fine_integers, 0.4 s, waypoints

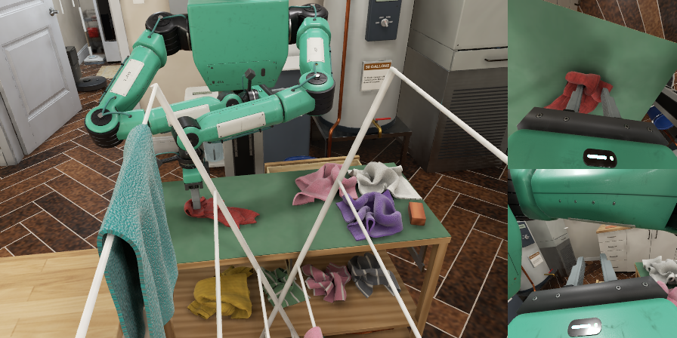R 278 148 1048, -21 98 0, 98 21 -1, 30. L 565 -172 867, -1 0 -100, -100 -7 1, 35. Base. Camera 1498 -81 1531, -85 7 -53, 10 99 -4
27801,14756,104821,-10540,-12953,-10423,3034,56518,-17247,86742,22909,-21385,-103,3531,0,0,0

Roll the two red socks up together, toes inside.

27800,14749,104830,-10553,-12962,-10413,3034,57003,-16216,91441,22363,-21966,10,4282,3,0,1
